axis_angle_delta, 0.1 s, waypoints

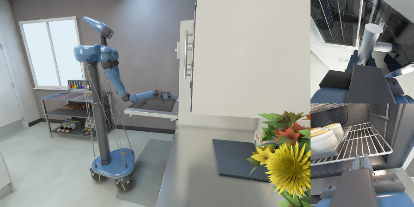R 739 -233 226, 92 -33 -20, -34 -94 0, 13. L 431 308 30, 74 -67 6, -6 3 100, 27. Base. Camera 359 -1762 663, 10 95 -30, 99 -11 -2

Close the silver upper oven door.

right position: 5.6 -2.0 -0.2; rotation: 0.56 0.19 -0.80 0.4; gripper: 1.4
left position: 0.0 0.0 0.1; rotation: 0.75 0.52 -0.41 0.8; gripper: 1.0
base: 0.0 0.0 0.0
